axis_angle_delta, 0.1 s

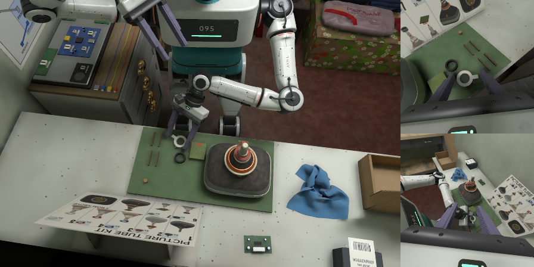R 309 -89 415, 45 50 -73, 74 -67 0, 60. L 409 -103 36, 48 -35 -80, -59 -81 0, 77. Base. Camera 866 11 1017, -44 -3 -90, -3 100 -1

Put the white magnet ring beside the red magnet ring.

left position: 0.0 0.0 0.0; gripper: 3.7
base: 0.0 0.0 0.0
